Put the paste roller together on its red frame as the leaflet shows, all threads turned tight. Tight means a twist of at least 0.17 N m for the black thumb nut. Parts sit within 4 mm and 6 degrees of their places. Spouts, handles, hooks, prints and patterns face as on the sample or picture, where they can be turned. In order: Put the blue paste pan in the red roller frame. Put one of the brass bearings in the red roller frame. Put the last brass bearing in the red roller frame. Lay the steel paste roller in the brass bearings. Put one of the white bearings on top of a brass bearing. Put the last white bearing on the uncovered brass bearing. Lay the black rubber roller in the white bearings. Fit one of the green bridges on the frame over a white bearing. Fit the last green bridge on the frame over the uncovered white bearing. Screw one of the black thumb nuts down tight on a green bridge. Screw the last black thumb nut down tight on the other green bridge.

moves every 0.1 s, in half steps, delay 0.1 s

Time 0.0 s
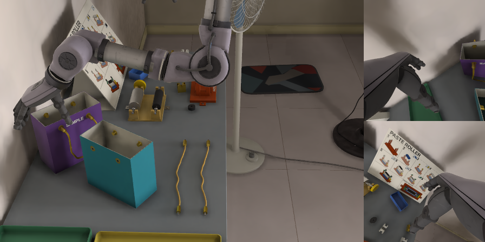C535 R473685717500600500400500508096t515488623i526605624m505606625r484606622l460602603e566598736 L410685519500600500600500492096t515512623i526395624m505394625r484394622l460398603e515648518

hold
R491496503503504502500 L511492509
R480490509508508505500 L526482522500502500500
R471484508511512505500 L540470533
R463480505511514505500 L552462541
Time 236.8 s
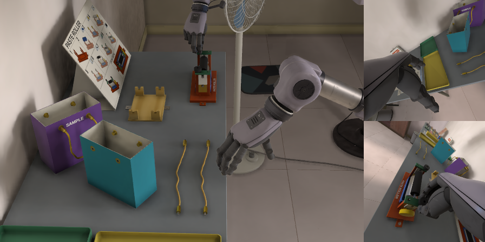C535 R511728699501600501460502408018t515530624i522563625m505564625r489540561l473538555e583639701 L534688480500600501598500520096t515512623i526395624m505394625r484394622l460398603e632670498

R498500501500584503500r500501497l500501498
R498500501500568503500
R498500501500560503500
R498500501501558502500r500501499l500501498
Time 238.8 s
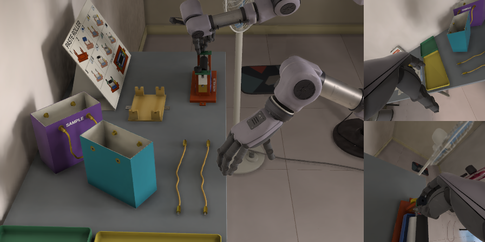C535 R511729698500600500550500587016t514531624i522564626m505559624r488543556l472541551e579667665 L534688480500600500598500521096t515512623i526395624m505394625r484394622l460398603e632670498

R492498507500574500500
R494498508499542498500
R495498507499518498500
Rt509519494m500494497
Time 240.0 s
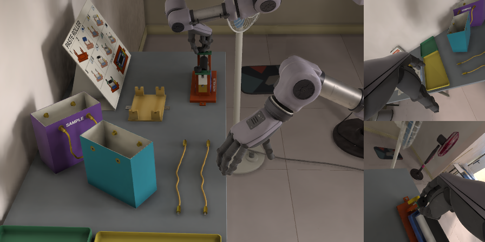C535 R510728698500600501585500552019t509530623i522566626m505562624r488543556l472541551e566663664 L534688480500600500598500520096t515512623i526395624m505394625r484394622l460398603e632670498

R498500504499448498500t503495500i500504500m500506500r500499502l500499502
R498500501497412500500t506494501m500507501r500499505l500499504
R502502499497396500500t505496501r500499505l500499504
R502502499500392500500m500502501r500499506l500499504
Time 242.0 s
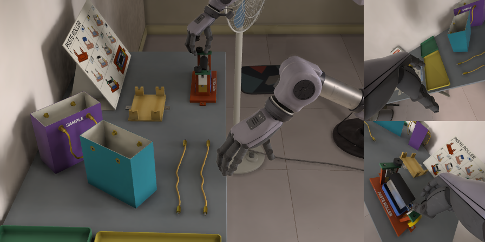C535 R511729696501600499412501453024t528531623i523570626m505569625r489540566l473538560e597632706 L534688479500600500598500521096t515512623i526395624m505394625r484394622l460398603e632670498

R496498517501416502500t480488501
R499500498497398500500t496495500
R496498495496390498500t507500501
R497498500499388498500t510502501
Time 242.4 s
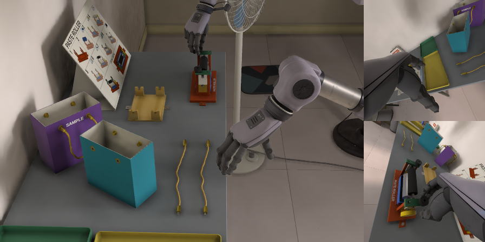C535 R511729699500600502454501411033t505522624i523570626m505569625r489540566l473538560e585637703 L534688481500600500598500520096t515512623i526395624m505394625r484394622l460398603e631670498

R499498498499390498500
R500498497500394497500
R499496496499408496500
R499496498499428496500
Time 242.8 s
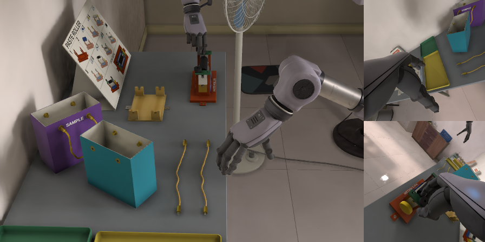C535 R511729699498600500532501405031t515524625i523570626m505569625r489540566l473538560e564647687 L534688480500600500598500521096t515512623i526395624m505394625r484394622l460398603e631670498

R499498498500458497500
hold
hold
R500498500
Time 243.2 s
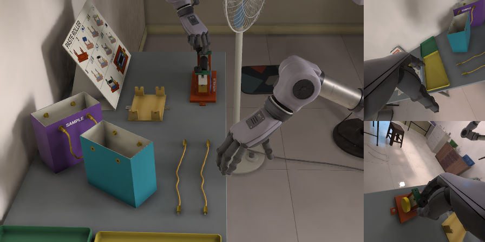C535 R510728699500600500562500422031t515524625i523570626m505569625r489540566l473538560e556649680 L534688480500600500598500520096t515512623i526395624m505394625r484394622l460398603e632670498

hold
Rt500503500i500497500m500498500
R501500502502502499500t500506500i499494500m500495500
R501500502502504499500t500506500i499494500m500495500
R500500500500506500500t500506500i500499500m500495500
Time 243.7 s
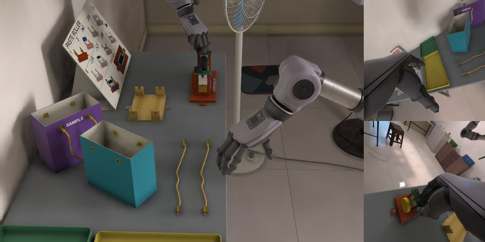C535 R510728699500600500562500421026t515526625i522569626m505567625r489540566l473538560e556649680 L534688480500600500598500520096t515512623i526395624m505394625r484394622l460398603e632670498

R501500502500508500500t500501499i500499499m500495500
R501498502500512500500t500503499i500495499m500499500
R500498500501524502500t502519494i499487497m500492496r500500499l500500498
R501500502501560502500t504535486i498481494m500486492r500500497
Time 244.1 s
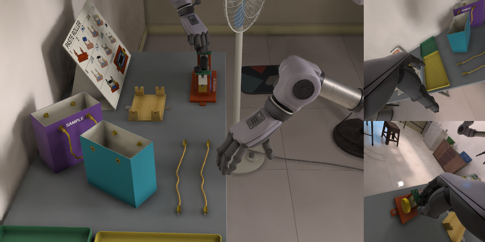C535 R511728699501600500557500418023t514527625i522567626m505564626r489540566l473538560e557649681 L534688480500600500598500520096t515512623i526395624m505394625r484394622l460398603e632670498

R501500502501592502500t506542479i498478492m500481490l500500497
R501500502498604501500r500500497
R502498499498608501500r500500497l500500498
R500498500500608503500l500500498
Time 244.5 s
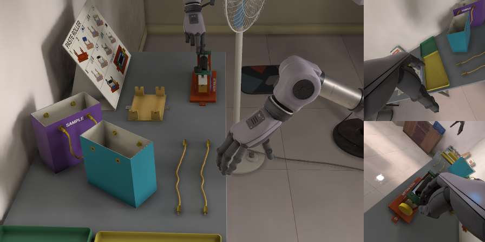C535 R511728699501600501501501400017t512531624i522564625m505563625r489540563l473538557e572645694 L534688480500600500598500520096t515512623i526395624m505394625r484394622l460398603e632670498

R500498500500606503500t509539480i498479491r500500497l500500498
R500498500500588503500
R500500500500576503500i498478491r500501497l500501498
R500500500500568503500
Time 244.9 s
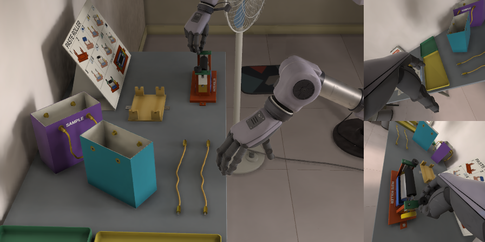C535 R511728699501600501432502426017t513532624i522564625m505563625r489540559l473538554e590633705 L534688480500600500598500520096t515512623i526395624m505394625r484394622l460398603e632670498

R500498500500564503500
R500498500501560502500r500501499l500501498
R499500498501558502500
R497498500500558503500
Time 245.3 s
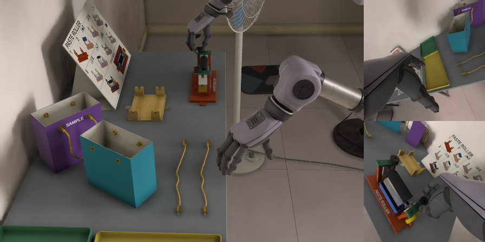C535 R511728698501600501406501465017t511532624i522564625m505563625r488541557l473539552e599633705 L534688480500600500598500520096t515512623i526395624m505394625r484394622l460398603e632670498

R497498500500564503500t512539480r500501499l500501499
R498498501501570502500
R498498501501576502500
R497498503501588502500t515539480m500480490
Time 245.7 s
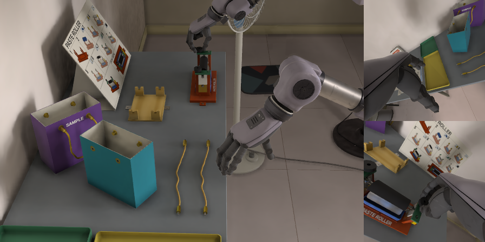C535 R511728698501600500401501512016t509532623i522563625m505563625r488543556l472540551e607642698 L534688480500600500598500521096t515512623i526395624m505394625r484394622l460398603e632670498

R498498504500602500500
R498498504502608499500
R500498506503610500500t518539480i498481492
R501498504503610500500
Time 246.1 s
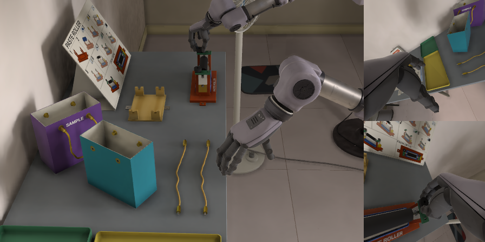C535 R510728698500600500433500574016t507532623i522562625m505563625r488543556l472540551e606656684 L534688480500600500598500521096t515512623i526395624m505394625r484394622l460398603e632670498

R501498504502612499500t520540479
R504498505500608497500
R505498503500610497500t524541479
R506498500500598497500
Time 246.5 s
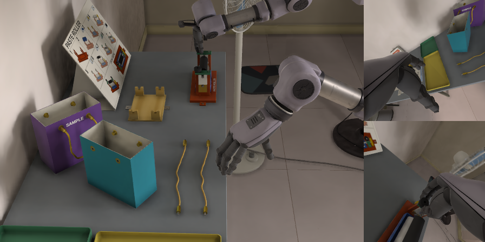C535 R509728699499600500506500600015t504532623i522560624m505564625r488543556l472540551e590666669 L534688480500600500598500521096t515512623i526395624m505394625r484394622l460398603e632670498

R506498500500578497500t526541478i499484493m500478489
R510498499500546497500
R511500498500520497500t521541478i499486494m500475487
Rt505539480i499483493m500475489
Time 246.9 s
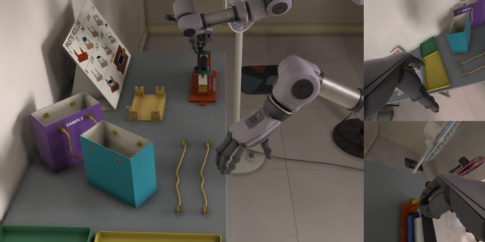C535 R508728699499600501557500583013t516534623i521557624m505567626r488543556l472540551e575666665 L533688481500600500598500520096t515512623i526395624m505394625r484394622l460398603e632670498

Rt495522488
Rm500484492
R501502486t497517490i499483493
Rt495507496i499489496m500491495r500499502l500499502
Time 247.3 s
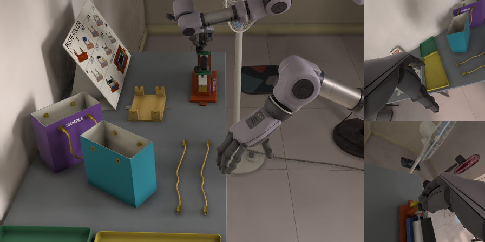C535 R510728701500600502560498580000t526553617i521557624m505557624r488543556l472540551e575666665 L534688481500600500598500520096t515512623i526395624m505394625r484394622l460398603e632670498

Rt493486504i500502499m500503499r500499505l501497505
Rt492471507i501511501m500512501r500498509l500499505
Rt491467508i501511501m500513502r500498508l501498506
Rt489462509m500510502r500499505l500499505
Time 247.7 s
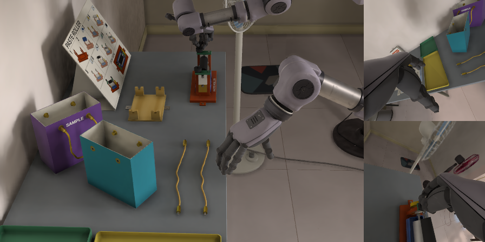C535 R510728701500600502560498580000t526552616i522562624m505562624r488541561l473538555e574666665 L534688481500600501598500520096t515512623i526395624m505394625r484394622l460398603e632670498

Rt487460507m500503500
Rt484459505
Rt482457504
Rt484475499
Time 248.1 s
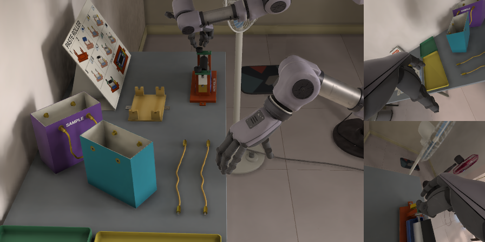C535 R510727701500600502561499580029t521526624i523570625m505571625r489540566l473537560e574666665 L534688481500600501598500520096t515512623i526395624m505394625r484394622l460398603e632670498

Rt500508500
Rt506519501
Rt507518501
hold
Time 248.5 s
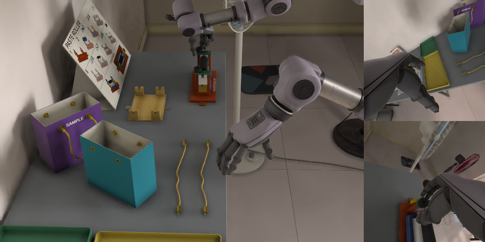C535 R510728699500600501560499580042t511513625i523570625m505571625r489540566l473537560e574666665 L534688480500600500598500521096t515512623i526395624m505394625r484394622l460398603e632670498

Rt502504500
hold
hold
hold
R500482500t500497500i500504500m500503501
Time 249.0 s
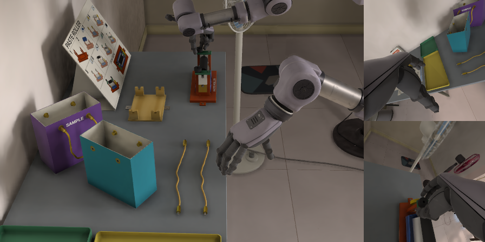C535 R510728699500600501560499580033t515523625i523570625m505571625r489540566l473537560e575666665 L534688480500600500598500520096t515512623i526395624m505394625r484394622l460398603e632670498

R500464500500498500500t500494500i501507500m500507501
R495446507500494500500t500492500i501508500m500508500
R489438512500490500500
R482436519500482500500
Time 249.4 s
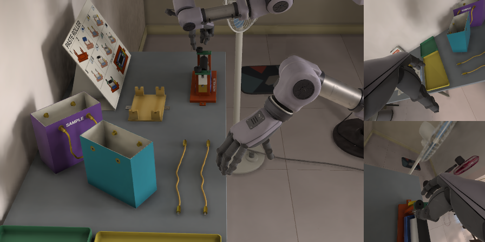C535 R510721699500600501558499581044t515518625i523577626m505577626r489540566l473537560e576665668 L534688480500600500598500520096t515512623i526395624m505394625r484394622l460398603e632670498

R477440522499474498500
R475444527499472498500
R477452525500474500500
R482464519500480500500
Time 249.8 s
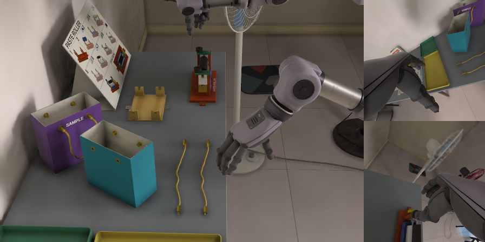C535 R505708704500600500543499590049t515515625i523579625m505579625r489540566l473537560e576661676 L534688480500600500598500520096t515512623i526395624m505394625r484394622l460398603e632670498

R488476510500486500500
R494486505
R498496501
hold
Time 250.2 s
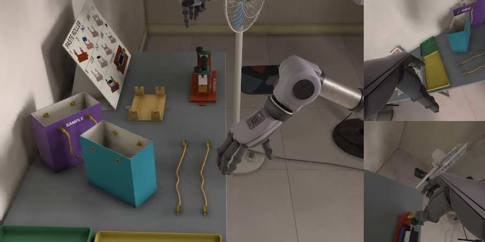C535 R502702707500600500533499594049t515515625i523579625m505579625r489540566l473537560e576658680 L534688480500600500598500520096t515512623i526395624m505394625r484394622l460398603e632670498

hold
hold
hold
hold
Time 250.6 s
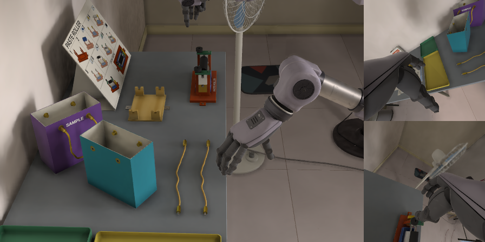C535 R502702707500600500533499594049t515515625i523579625m505579625r489540566l473537560e576658680 L534688480500600500598500520096t515512623i526395624m505394625r484394622l460398603e632670498

hold
hold
hold
hold
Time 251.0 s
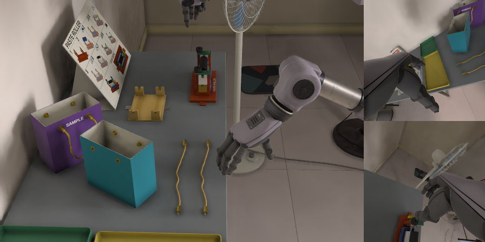C535 R502702707500600500533499594049t515515625i523579625m505579625r489540566l473537560e576658680 L534688480500600500598500520096t515512623i526395624m505394625r484394622l460398603e632670498

done
